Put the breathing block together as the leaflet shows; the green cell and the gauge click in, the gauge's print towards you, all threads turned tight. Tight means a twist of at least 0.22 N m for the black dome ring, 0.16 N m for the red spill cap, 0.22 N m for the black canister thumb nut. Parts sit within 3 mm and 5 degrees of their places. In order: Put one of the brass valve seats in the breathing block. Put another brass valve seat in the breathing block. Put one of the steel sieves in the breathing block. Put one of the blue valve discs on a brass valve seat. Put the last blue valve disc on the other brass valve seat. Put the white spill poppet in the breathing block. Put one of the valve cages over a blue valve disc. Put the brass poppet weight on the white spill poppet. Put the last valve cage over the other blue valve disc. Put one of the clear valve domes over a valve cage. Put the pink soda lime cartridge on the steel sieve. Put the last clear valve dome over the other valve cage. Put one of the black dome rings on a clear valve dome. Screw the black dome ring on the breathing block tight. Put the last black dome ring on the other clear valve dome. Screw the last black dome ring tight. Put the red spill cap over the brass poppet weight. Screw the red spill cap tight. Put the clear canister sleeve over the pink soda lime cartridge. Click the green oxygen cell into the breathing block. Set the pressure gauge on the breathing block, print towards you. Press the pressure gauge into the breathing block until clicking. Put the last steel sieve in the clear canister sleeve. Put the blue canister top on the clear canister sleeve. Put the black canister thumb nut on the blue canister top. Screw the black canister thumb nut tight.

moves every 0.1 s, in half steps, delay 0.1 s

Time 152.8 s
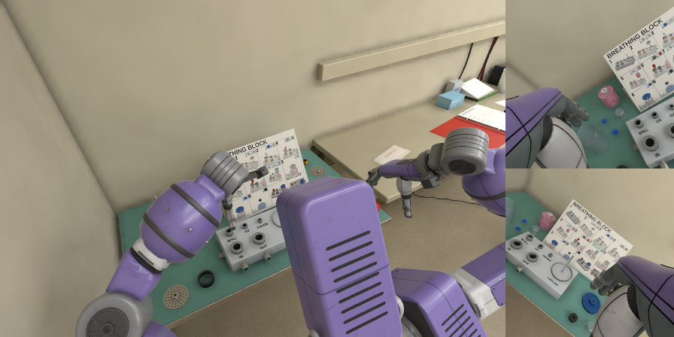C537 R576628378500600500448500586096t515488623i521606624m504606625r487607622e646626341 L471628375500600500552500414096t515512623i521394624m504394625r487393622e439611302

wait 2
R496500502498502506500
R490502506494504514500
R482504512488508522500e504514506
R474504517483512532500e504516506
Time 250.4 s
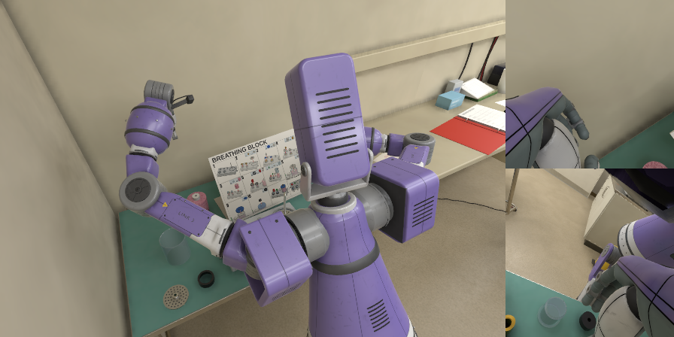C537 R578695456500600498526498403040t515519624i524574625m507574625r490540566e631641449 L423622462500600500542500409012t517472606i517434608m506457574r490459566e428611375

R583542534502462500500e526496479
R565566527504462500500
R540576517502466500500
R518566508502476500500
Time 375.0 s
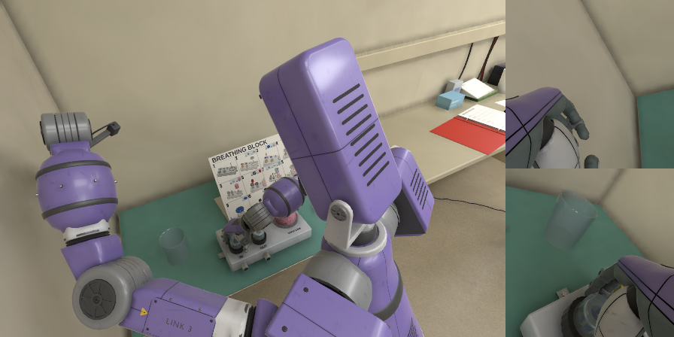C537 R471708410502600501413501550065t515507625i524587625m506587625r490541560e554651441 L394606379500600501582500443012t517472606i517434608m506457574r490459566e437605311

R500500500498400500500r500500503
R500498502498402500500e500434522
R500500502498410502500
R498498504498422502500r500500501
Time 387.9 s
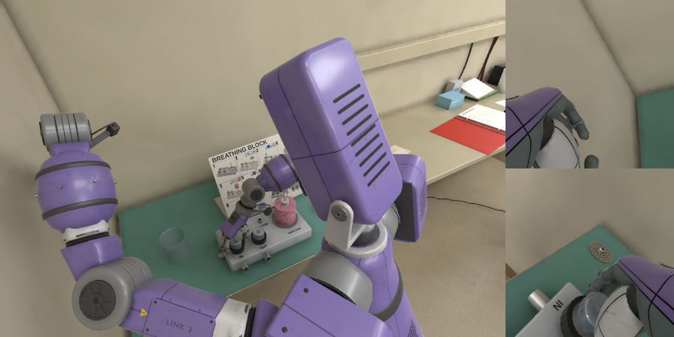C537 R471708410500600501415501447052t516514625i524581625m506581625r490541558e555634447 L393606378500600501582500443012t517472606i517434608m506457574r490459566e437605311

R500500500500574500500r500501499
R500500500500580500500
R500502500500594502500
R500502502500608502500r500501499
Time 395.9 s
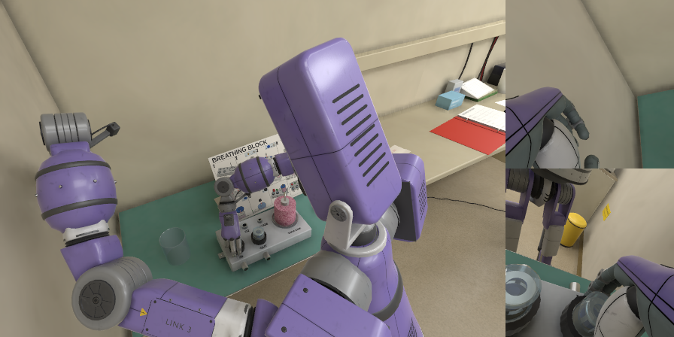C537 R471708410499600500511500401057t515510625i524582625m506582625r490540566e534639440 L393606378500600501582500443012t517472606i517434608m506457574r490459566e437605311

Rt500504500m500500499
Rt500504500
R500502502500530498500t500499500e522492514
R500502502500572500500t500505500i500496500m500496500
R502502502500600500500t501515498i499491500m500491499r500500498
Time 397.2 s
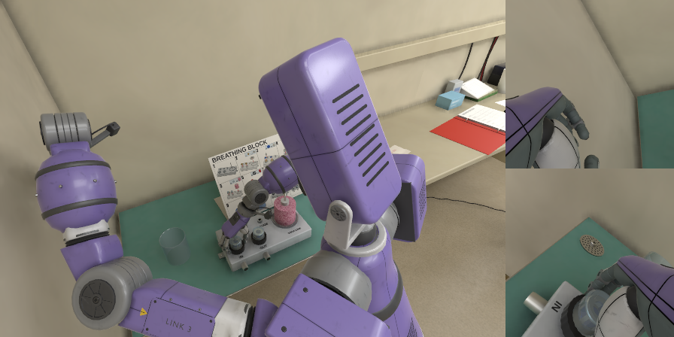C537 R471709411501600501410501455050t514516624i524581626m506581625r490540559e557634448 L393606379500600501582500443012t517472606i517434608m506457574r490459566e437605311

R500498500500540500500
R500498500500540500500
R500498500500538502500r500501499
R500498500500538500500
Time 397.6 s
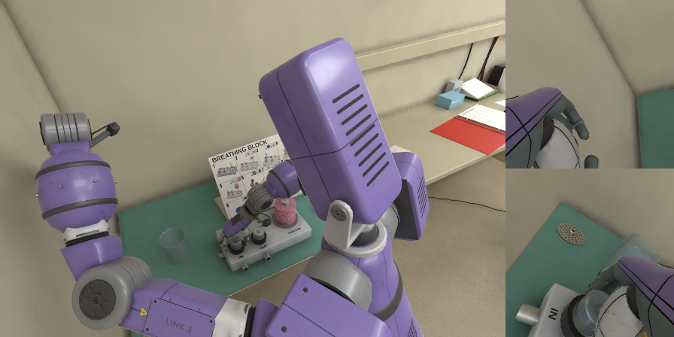C537 R472709411501600501402501481050t515516624i524581626m506580625r490541557e559638447 L393606379500600501582500443012t517472606i517434608m506457574r490459566e437605311

R500498500500540500500
R500498500500540500500t503529493r500501499
R498498500500540502500
R498498500500540500500
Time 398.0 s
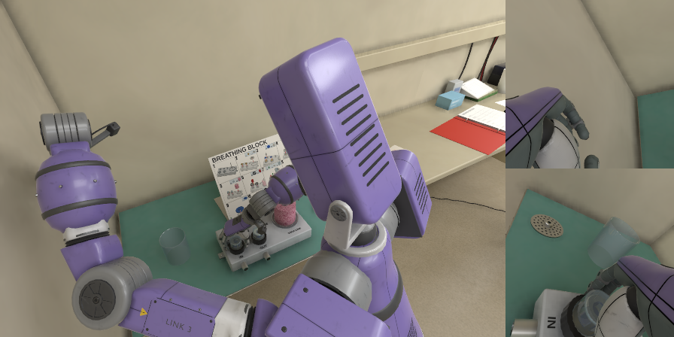C537 R472709410501600501400501508050t514516624i524581626m507580625r490542556e559643445 L393606379500600501582500443012t517472606i517434608m506457574r490459566e437605311

R498498500500540500500
R498498500502540500500e480516490
R500498502502540500500
R500498502500540500500t508530493i497487498
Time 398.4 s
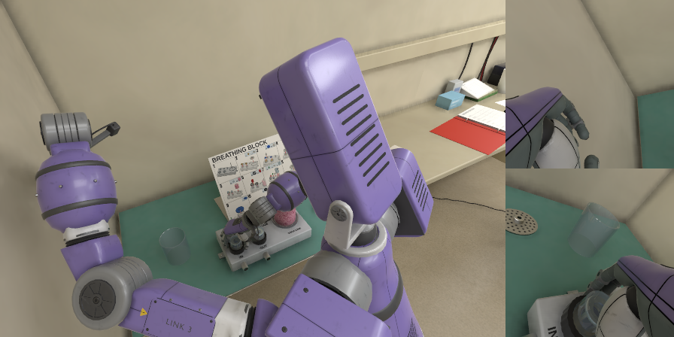C537 R472709410501600500406500535050t511515624i525580626m507580625r490543556e557647443 L393606378500600501582500443012t517472606i517434608m506457574r490459566e437605311

R500498504500532500500
R500498504500522498500t511530493
R500500500500496500500
Rt513530493
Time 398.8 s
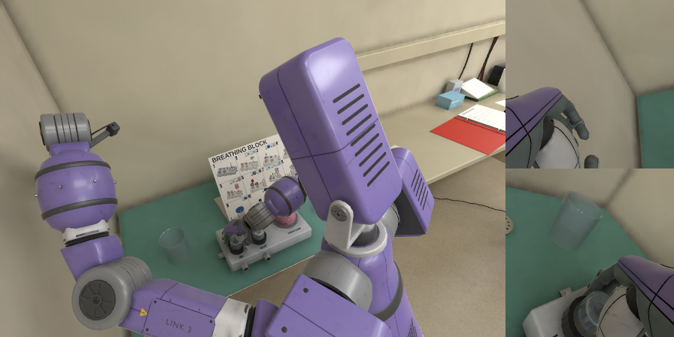C537 R471709410501600500416501554050t509515624i525580626m508581625r490543556e553650441 L393606378500600501582500443012t517472606i517434608m506457574r490459566e437605311

hold
hold
R500500500t512530493
Rt509522497i498491499m499489498
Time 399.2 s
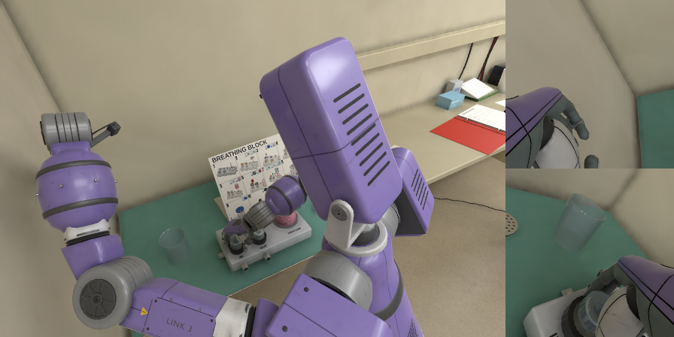C537 R471709410500600500413500549050t511515624i524580625m507580625r490543556e554650442 L393606379500600501582500443012t517472606i517434608m506457574r490459566e437605311

Rt503506500i499497500m500497500
Rt500499500i500501500m500501500
Rt500499500i500501500m500501500
Rt501499500i500502500m500502500
Rt501498500i500502500m500502500
Rt502493500i500506500m500506500r500499502
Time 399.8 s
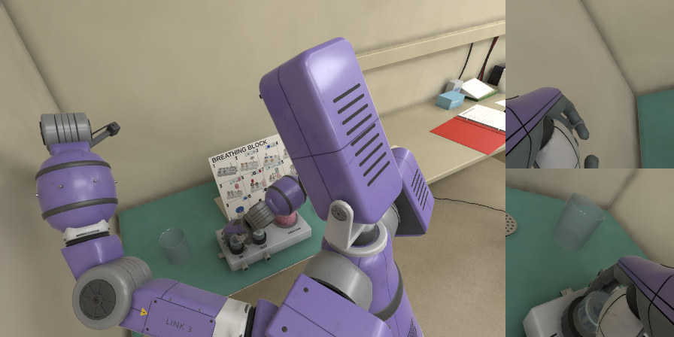C537 R471709410500600500413500550055t510512624i525582626m507583625r490543556e554650442 L393606379500600500582500443012t517472606i517434608m506457574r490459566e437605311

Rt503490500i500508500m499508500r500499505
Rt503493500i499505500m499505500r500499505
Rt502498500m499501500r500499506
R500496500r500499505
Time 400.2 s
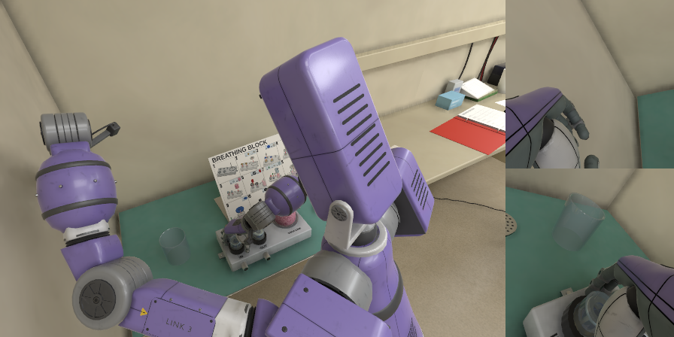C537 R471709410500600500413500550071t514503624i524589626m506590625r490541561e554650442 L393606379500600500582500443012t517472606i517434608m506457574r490459566e437605311

R500484500t501501500r500499504
R500470500t501503500i500498500m500497500
R500464500t501505500i500496500m500495500
R500468500t500505500m500495500
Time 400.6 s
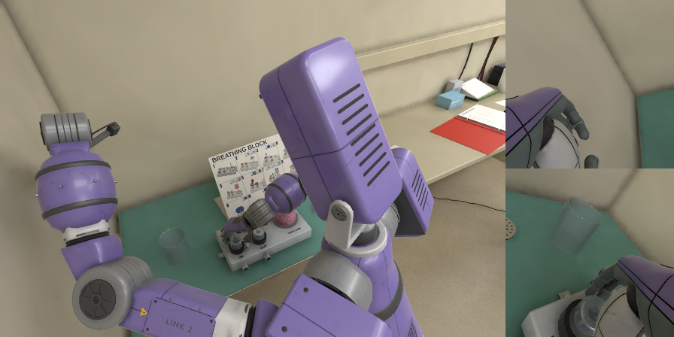C537 R472705410500600500413500550067t515506624i524588626m506588625r490540566e554649442 L393606379500600501582500443012t517472606i517434608m506457574r490459566e437605311

R500480500t500504500i500496500
Rt500504500i500499500m500498500
Rt501513499i500494500m500493499r500500498
Rt500503500i500499500m500498500r500500501
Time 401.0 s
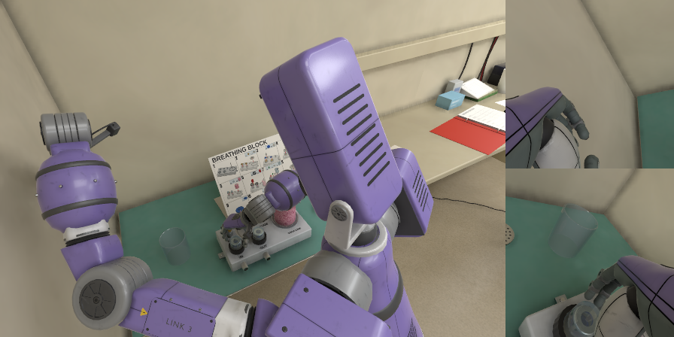C537 R472702410500600500413500550057t515511624i524584626m506583625r490540566e554647443 L393606379500600501582500443012t517472606i517434608m506457574r490459566e437605311

Rt500497500m500501500r500500501
Re508522492
Re516544480
Re519558472
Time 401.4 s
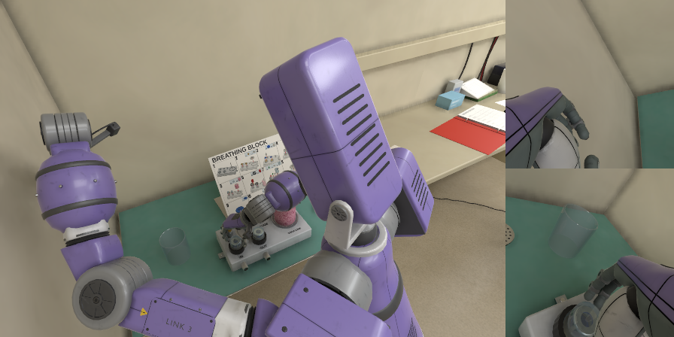C537 R472702410500600500413500550056t515512624i524583626m506582625r490540566e554649442 L393606379500600500582500443012t517472606i517434608m506457574r490459566e437605311

Re517558468
R500502500e515562464
Re513560460
Re513562454
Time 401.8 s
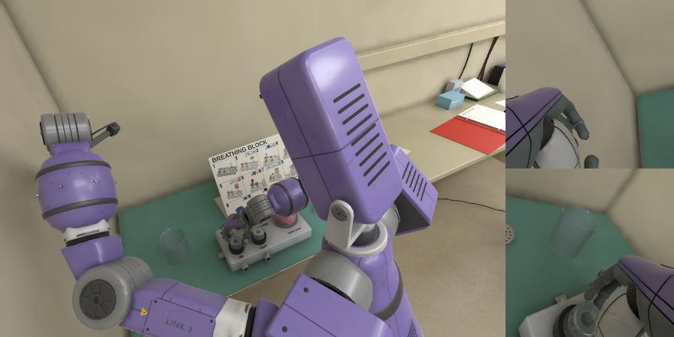C537 R471702410501600500413501550057t515511624i524583626m506582625r490540566e558660436 L393606379500600500582500443012t517472606i517434608m506457574r490459566e437605311

Re511560450
Re509558444
Re505540460
hold
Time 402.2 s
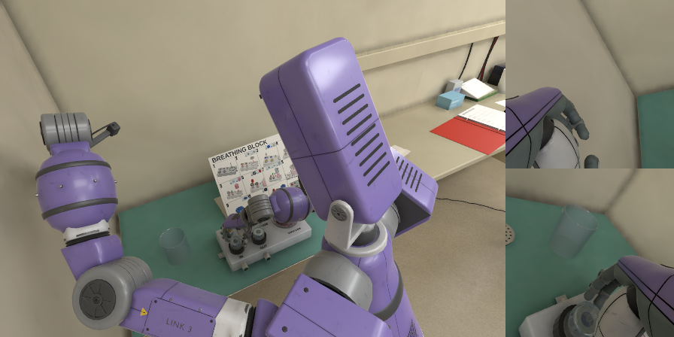C537 R472702410500600500413501550057t515511624i524583626m506582625r490540566e561673426 L393606379500600501582500443012t517472606i517434608m506457574r490459566e437605311

hold
hold
hold
R500476500
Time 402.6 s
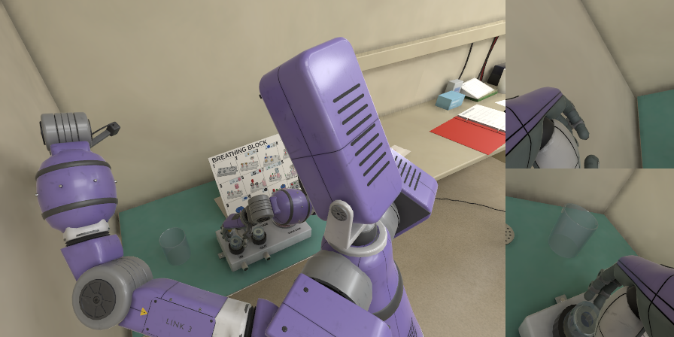C537 R472702410500600500413500550057t515511624i524583626m506582625r490540566e561675424 L393606379500600501582500443012t517472606i517434608m506457574r490459566e437605311

R502450502
R512420510
R526410519
R547414537
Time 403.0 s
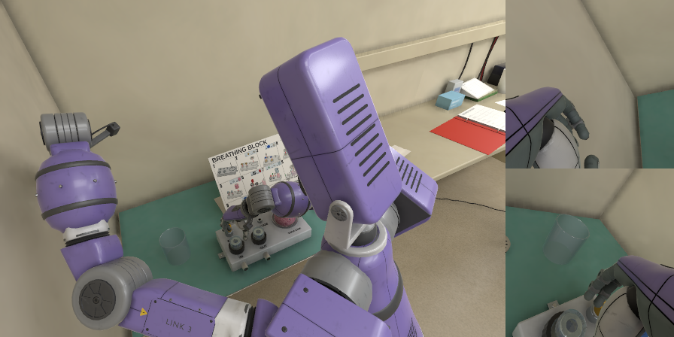C537 R473690411500600500413500550057t515511624i524583626m506582625r490540566e559673426 L393606379500600501582500443012t517472606i517434608m506457574r490459566e437605311

R567428553
R583454564
R591474570
R595490574
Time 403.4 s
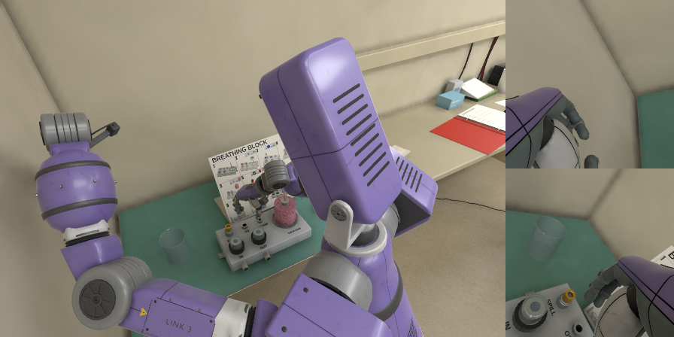C537 R487678422500600500413500550057t515511624i524583626m506582625r490540566e568665433 L393606379500600501582500443012t517472606i517434608m506457574r490459566e437605311

R595498572
R585500564e632402505
R571500555e606406496
R563498551500500500500e582458474
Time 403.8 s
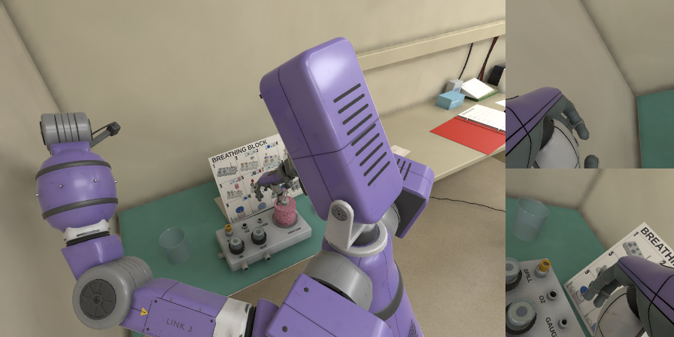C537 R505677436500600500413500550057t515511624i524583626m506582625r490540566e596650436 L394606379500600501582500443012t517472606i517434608m506457574r490459566e437605311

R569500553e567520447
R583502558e561548431
R595500562e556550423
R605500560
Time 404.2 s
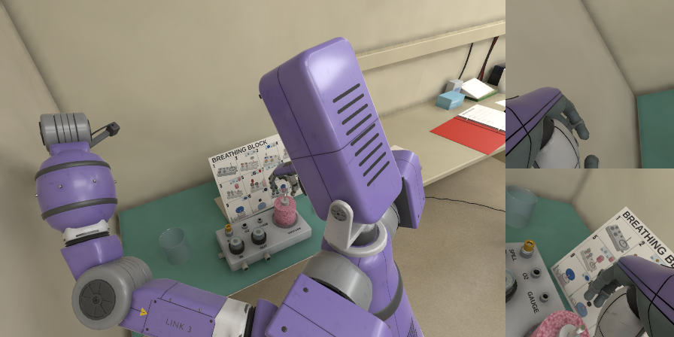C537 R520677447500600500413500549057t515511624i524583626m506582625r490540566e611648428 L393606379500600501582500443012t517472606i517434608m506457574r490459566e437605311

R611500556
R613502550
R615502540
R617500532
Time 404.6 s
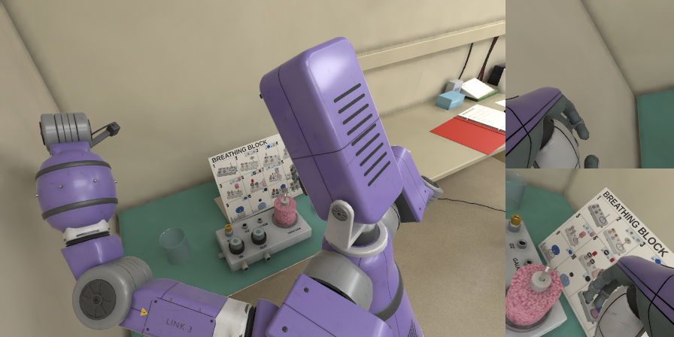C537 R542677458500600500413500550057t515511624i524583626m506582625r490540566e620656412 L393606379500600501582500443012t517472606i517434608m506457574r490459566e437605311

R618500522
R620500516
R616502506
R618502500
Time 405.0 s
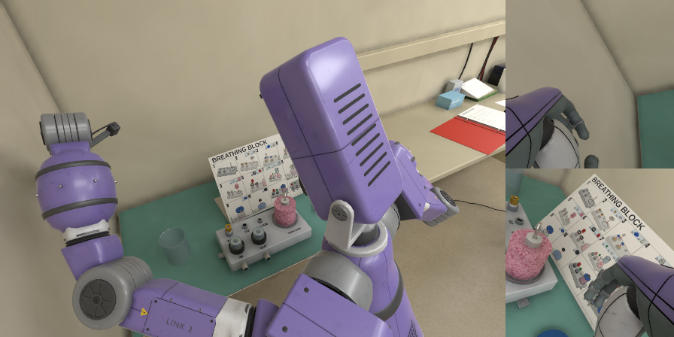C537 R566677462500600500413500550057t515511624i524583626m506582625r490540566e626659399 L393606379500600501582500443012t517472606i517434608m506457574r490459566e437605311

R620504494
R618506492
R616518490
R610532490
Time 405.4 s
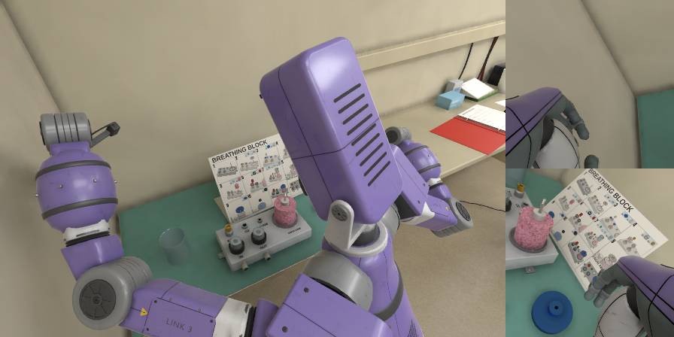C537 R591678461500600500413500550057t515511624i524583626m506582625r490540566e629660388 L393606379500600501582500443012t517472606i517434608m506457574r490459566e437605311

R598556492
R582578492
R560596495
R536600497
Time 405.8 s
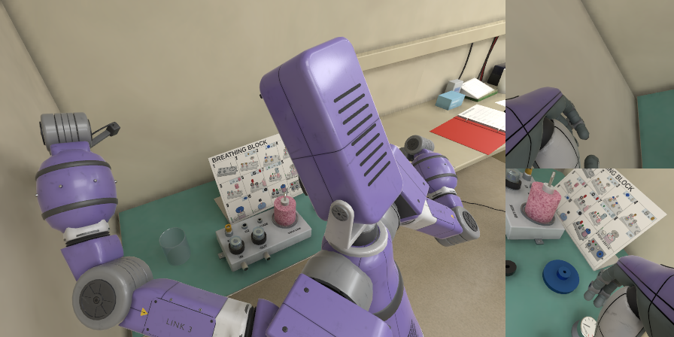C537 R610690459500600500413500550057t515511624i524583626m506582625r490540566e630661381 L393606379500600501582500443012t517472606i517434608m506457574r490459566e437605311

R516588498
R506568498
R502540500
hold
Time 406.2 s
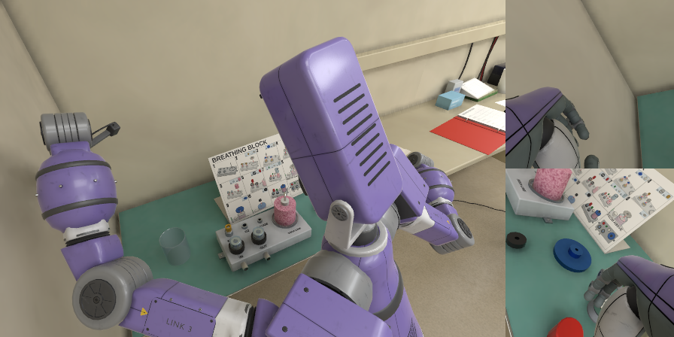C537 R613707459500600500413500550057t515511624i524583626m506582625r490540566e627666378 L393606379500600501582500443012t517472606i517434608m506457574r490459566e437605311

hold
R498500500
R500500500500498500500
R502508498
R504518498
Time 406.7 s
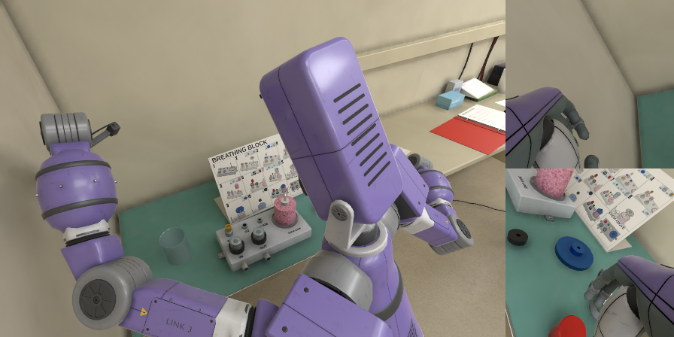C537 R613708459500600500413500549057t515511624i524583626m506582625r490540566e626666378 L393606379500600501582500443012t517472606i517434608m506457574r490459566e437605311

R504532496
R502538498
R502538498
R500530500
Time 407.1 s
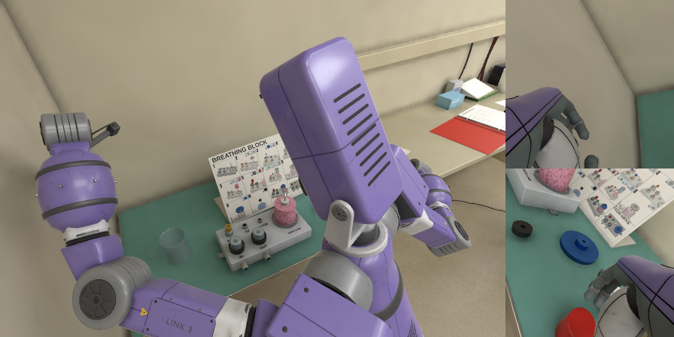C537 R614714459500600500413500549057t515511624i524583626m506582625r490540566e625668378 L393606379500600501582500443012t517472606i517434608m506457574r490459566e437605311

R500518500
R500508500
hold
Rt500502500i500499500m500498500
Rt500505500i500495500m500495500
Rt500505500
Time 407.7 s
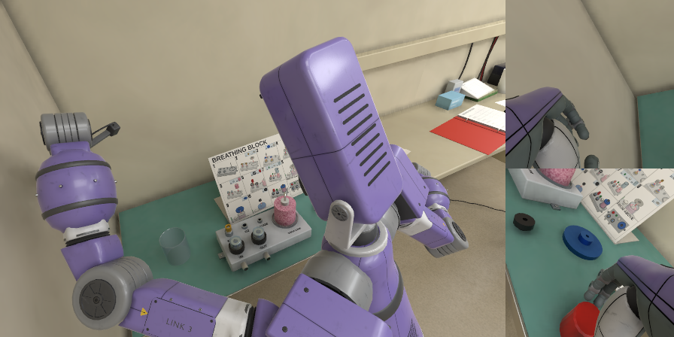C537 R614717459500600500413500549056t515511624i524583626m506582625r490540566e624669378 L393606379500600501582500443012t517472606i517434608m506457574r490459566e437605311

Rt500505500i500495500m500495500
Rt500504500i500495500m500495500
Rt500504500i500494500m500495500
Rt500504500i500494500m500495500
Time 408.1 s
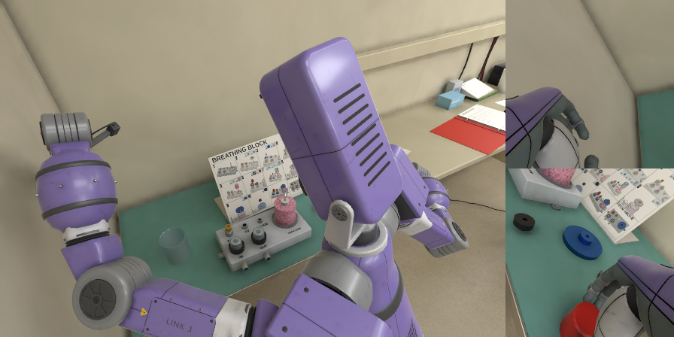C537 R614717459500600500413500549044t515517624i524577626m506576625r490540566e624669378 L393606379500600501582500443012t517472606i517434608m506457574r490459566e437605311

Rt500504500i500494500m500495500
Rt500499500i500499500m500495500
Rt500503499i500498499m500499499
Rt500509499i500496499m500498499r500500498
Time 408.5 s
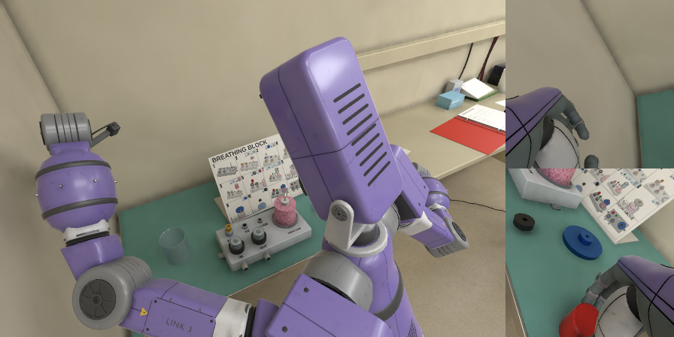C537 R614717459500600500413500549038t515518625i524572626m506570626r490540566e624669378 L393606379500600501582500443012t517472606i517434608m506457574r490459566e437605311

Rt501515497i499493498m500496498r500500497
Rr500500497
R498482498500496500500i499492499m500494499r500500497
R494460496500492500500r500500497
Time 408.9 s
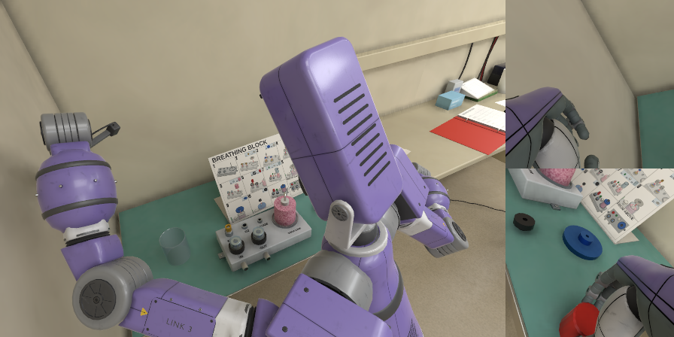C537 R614717459500600500413500549035t515521624i524571625m506571625r490540563e624669378 L393606379500600501582500443012t517472606i517434608m506457574r490459566e437605311

R472446481500486500500m500494498r500500497
R445446461500480500500
R425456443500476500500t501513498i499492498r500501497
R415462436500474500500
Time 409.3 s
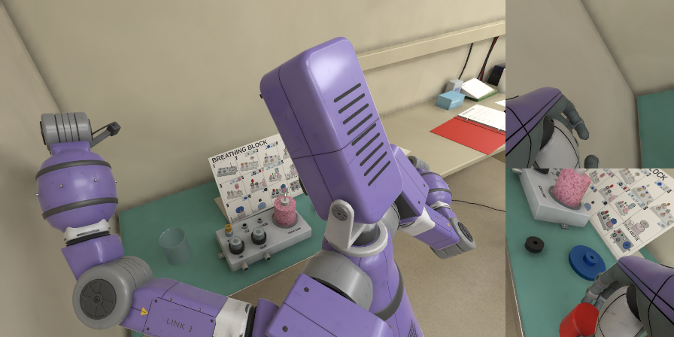C537 R606707453501600500408500539035t515520624i524571626m506570625r490540560e626667376 L393606379500600500582500443012t517472606i517434608m506457574r490459566e437605311

R411468434500474502500
R407468434498472502500m500495499r500501498
R405468438498472502500
R401468442498472502500
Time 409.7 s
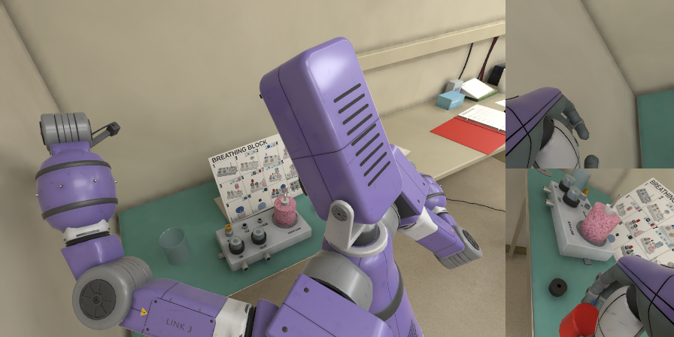C537 R588700440501600501402501521035t515520624i524571625m506570625r490542557e626667368 L393606379500600500582500443012t517472606i517434608m506457574r490459566e437605311

R399472450500474502500r499501499e490512510
R395472458500474502500e489514530
R391472466498474500500e489514554
R389472474498472500500
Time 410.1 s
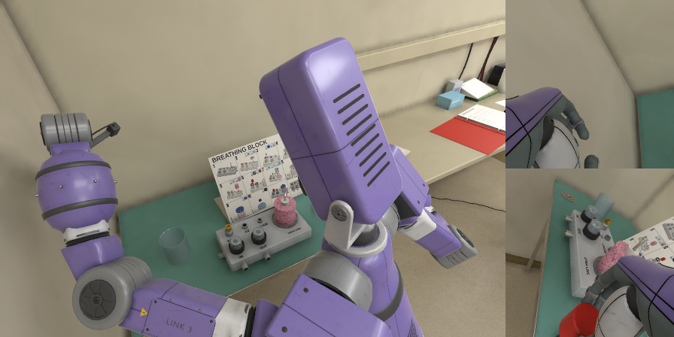C537 R567694430500600501400500502035t515520624i524571625m506570625r489543556e625669370 L393606378500600500582500443012t517472606i517434608m506457574r490459566e437605311

R388476480498472502500
R386476486500474502500
R386478492500474502500
R384478498500474502500
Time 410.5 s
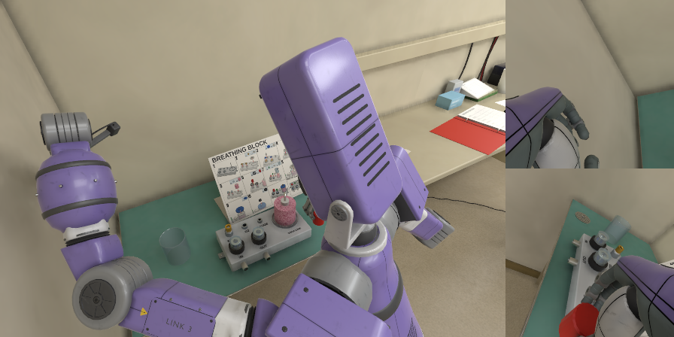C537 R544689425501600500402501483035t515520624i524571625m506570625r489543555e621670389 L393606379500600500582500443012t517472606i517434608m506457574r490459566e437605311

R382480504500474502500e430492625
R384480506500474502500e418486618
R382480508500472502500e406482610
R384480508500474502500e396482594
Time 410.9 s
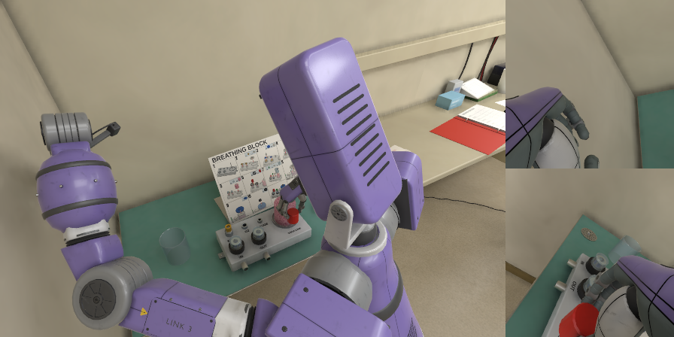C537 R521685426501600501407501464035t515520624i524571625m506570625r489543555e607668414 L393606379500600500582500443012t517472606i517434608m506457574r490459566e437605311

R382480508500474502500e381490576
R382480508498474502500e371496557
R380480508498472502500e363498539
R380480506500472502500e360496525
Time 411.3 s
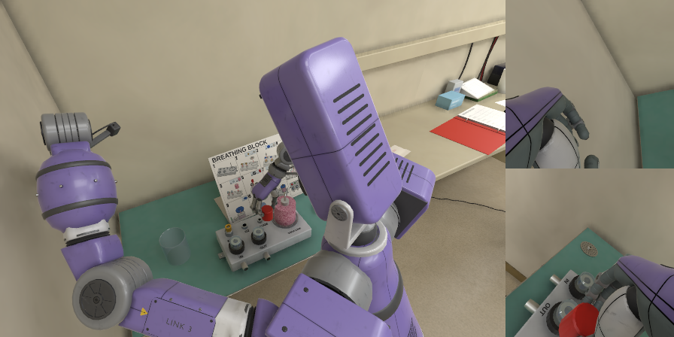C537 R497681427501600500415501447035t515520624i524571625m506570625r489543555e584666430 L393606379500600500582500443012t517472606i517434608m506457574r490459566e437605311

R382482506500474504500
R384484506500474502500
R394504506500474502500
R410530504502476502500
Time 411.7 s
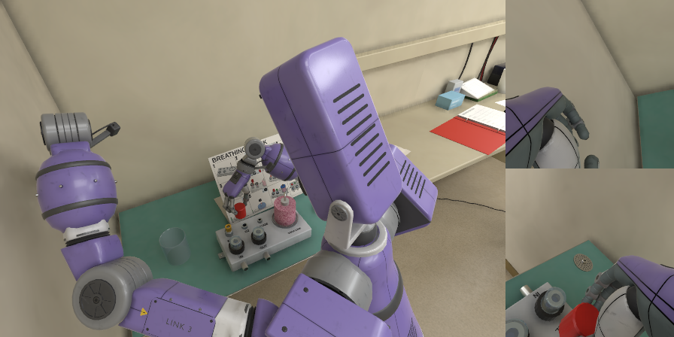C537 R473678428501600500427500432035t515520624i524571625m506570625r489543555e555663434 L393606379500600500582500443012t517472606i517434608m506457574r490459566e437605311

R440550503502480502500
R472552503500486502500
R494536502500492502500
R500518500
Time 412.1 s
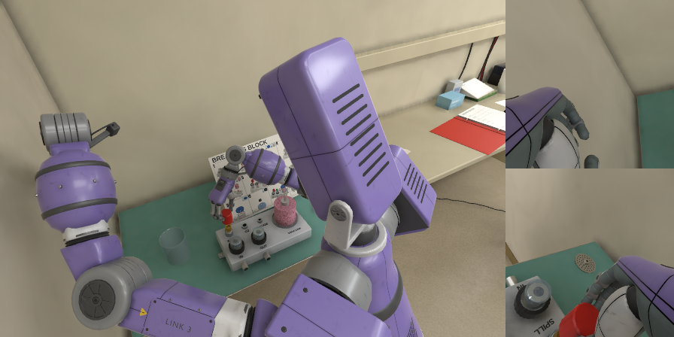C537 R463687428501600500436500423035t515520624i524571625m506570625r489543555e542661431 L393606379500600500582500443012t517472606i517434608m506457574r490459566e437605311

hold
hold
R500510500
R500522500
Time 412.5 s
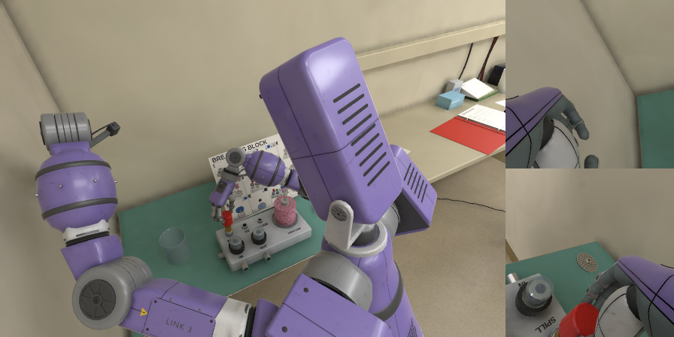C537 R463688428500600500437500423035t515520624i524571625m506570625r489543555e542662431 L393606379500600501582500443012t517472606i517434608m506457574r490459566e437605311

R500532498
R498534498
R500536498
R500534500
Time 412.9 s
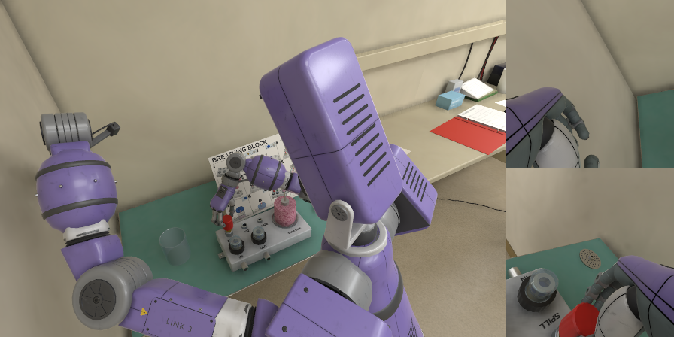C537 R462694428500600500437500423035t515520624i524571625m506570625r489543555e543664430 L393606379500600501582500443012t517472606i517434608m506457574r490459566e437605311

R500530500
R500526500
R500516500
R500506500
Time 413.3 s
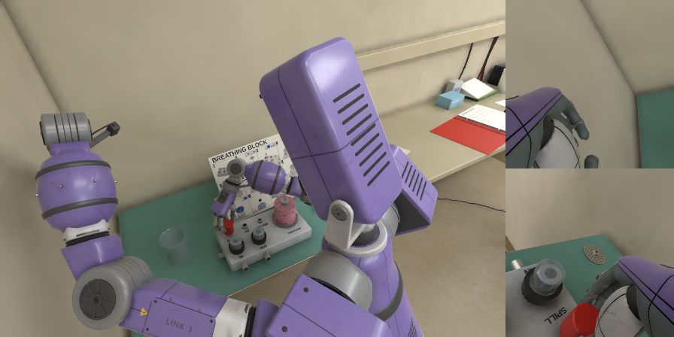C537 R462701428500600500437500423035t515520624i524571625m506570625r489543555e544666428 L393606379500600501582500443012t517472606i517434608m506457574r490459566e437605311

hold
hold
Re504494508
Re510478524
Re517464534
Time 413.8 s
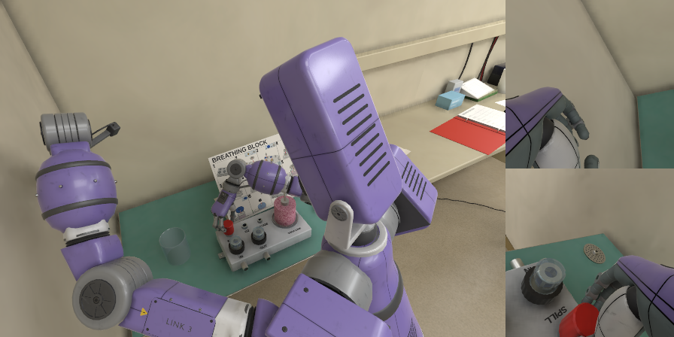C537 R462701428500600500437500423035t515520624i524570625m506570625r489543555e544666429 L393606379500600500582500443012t517472606i517434608m506457574r490459566e437605311

Re517458538
Re515456536
Rt503514498i499493499e511454532
Re509454528
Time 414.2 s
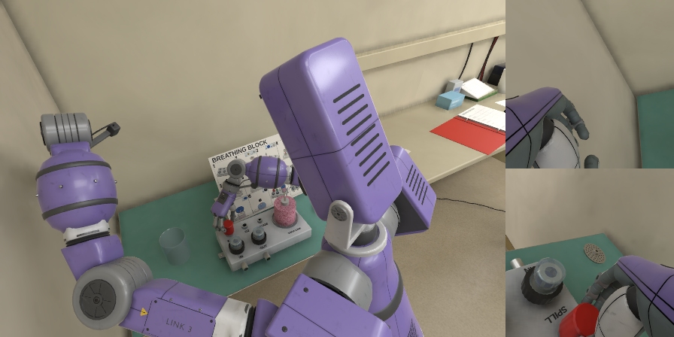C537 R462701428500600501437500423035t515520624i524570625m506570625r489543555e547658436 L393606379500600500582500443012t517472606i517434608m506457574r490459566e437605311

Re505454526
Re502454524
Re500454522
Re498458518
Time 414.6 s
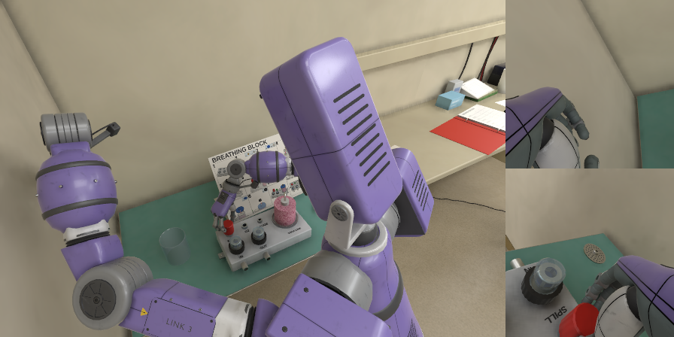C537 R462700428500600501437500423035t515520624i524571626m506570625r489543555e548648441 L393606379500600500582500443012t517472606i517434608m506457574r490459566e437605311

hold
hold
hold
R500502500500540500500
